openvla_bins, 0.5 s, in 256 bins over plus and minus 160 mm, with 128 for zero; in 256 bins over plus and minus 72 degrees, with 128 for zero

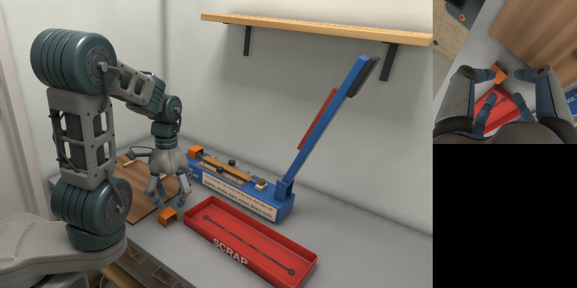R -129 150 846, 1 92 39, 67 -30 68, 56, tips 0 -38 157, 38 0 157, 0 38 157, -38 0 157. Base. Camera 587, 6 -90 -44

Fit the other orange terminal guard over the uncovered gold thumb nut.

124 138 115 128 129 128 90 128 128 128 128 128 128 128 128 128 128 128 128 128 128 128
